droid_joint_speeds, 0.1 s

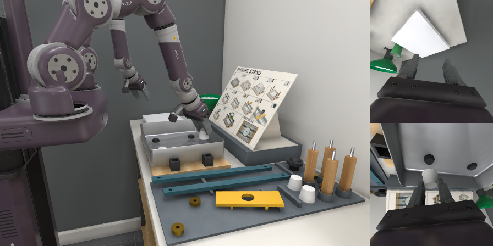R joints -25 33 29 98 1 -11 -1, 500 13 111, 47 21 -86, -41 91 0, 34. L joints 45 10 33 129 1 -28 0, 312 447 169, 40 42 -82, -72 69 0, 62. Torso joints 766. Base. Camera 192 -804 406, 26 92 -30, 96 -27 -1

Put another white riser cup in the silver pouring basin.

[0.00, 0.37, 0.10, -0.24, -0.02, -0.23, 0.02, 0.67, 0.01, 0.00, 0.00, 0.00, -0.02, 0.00, 0.01, 0.34, 0.000, 0.000, 0.000, 0.00]
